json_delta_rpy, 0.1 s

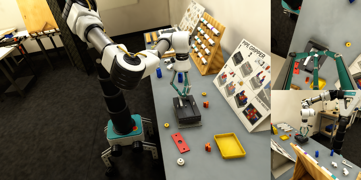R 431 -284 109, -5 -11 -99, 99 -14 -4, 8, tips 0 -9 199, 9 5 199, -11 6 200. Base. Camera 251 -1018 740, -7 80 -59, 98 -6 -19

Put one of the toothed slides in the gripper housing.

{"arm": {"position": {"x": -0.3, "y": -0.6, "z": -0.4}, "rotation": {"roll": 0.1, "pitch": 0.0, "yaw": 0.5}, "grip": 0.00}}
